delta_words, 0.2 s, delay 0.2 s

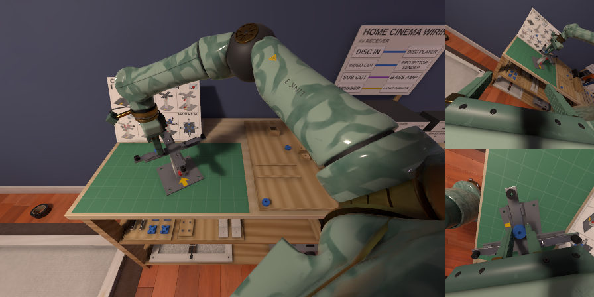R -214 371 406, 0 100 0, -52 0 85, 25. L -421 217 -149, 1 49 87, 93 -32 17, 110. Base. Head -40 43. Camera 534, 0 68 74, 100 0 0

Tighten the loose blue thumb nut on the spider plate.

R right 0 open 12 L right 0 B500500500
